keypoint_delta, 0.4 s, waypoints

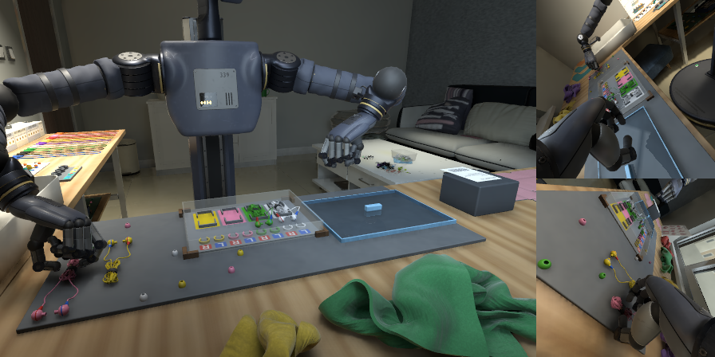R -336 308 471, 9 94 -32, 96 0 27, 15, tips 18 26 107, 17 68 108, 6 44 74, -10 40 66, -21 39 59. L 171 219 753, 0 100 0, 95 0 31, 11, tips 17 -28 107, 17 -65 108, 7 -44 74, -10 -40 66, -21 -39 59. Base. Camera 324, -1 30 95, 100 2 0

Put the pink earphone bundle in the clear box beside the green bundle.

R500510500496500498505500500t500500500m500500500r500500500l500500500 L500500500496500499504500502t500500500i500500500m500500500r500500500l500500499 B500500500
